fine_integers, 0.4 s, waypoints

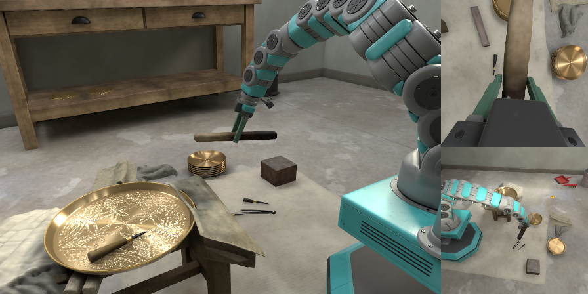R 718 100 317, 25 26 -93, 92 -37 14, 48. Camera -249 678 757, 81 -43 -40, -48 -88 -3
71841,9968,31652,-24850,-17196,-5430,4759

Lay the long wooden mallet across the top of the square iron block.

76616,-4017,27010,-27917,-12800,-5255,3817
